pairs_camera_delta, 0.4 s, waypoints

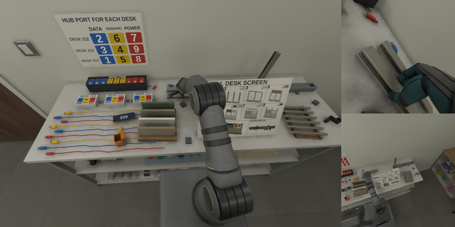R 78 -113 923, 17 57 80, -5 -81 59, 12, tips 13 28 104, 17 53 105, 4 51 105. Base. Camera 694, 0 -59 -81

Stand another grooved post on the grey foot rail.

position x=+18 y=-93 z=-122 rotation rx=+6.4 ry=-2.0 rz=+6.4 grip=-12 thumb thumb_x=+3 thumb_y=+21 thumb_z=-8 index index_x=-1 index_y=-13 index_z=-5 middle middle_x=+0 middle_y=-8 middle_z=-3 | base forward=+0 left=+0 turn_left=+0.0
